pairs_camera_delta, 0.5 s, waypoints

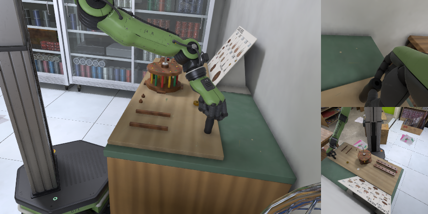R 163 34 708, 4 83 55, 60 42 -68, 11, tips 17 28 107, 18 65 109, 6 43 74, -10 40 66. Base. Camera 1169, 7 -88 -48

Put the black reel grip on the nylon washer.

position x=-1 y=+0 z=+0 rotation rx=-0.1 ry=+0.0 rz=+0.0 grip=-2 thumb thumb_x=+0 thumb_y=+1 thumb_z=-2 index index_x=+0 index_y=-4 index_z=-2 middle middle_x=+0 middle_y=+0 middle_z=-4 ring ring_x=+0 ring_y=+0 ring_z=-5 | base forward=+0 left=+0 turn_left=+0.0
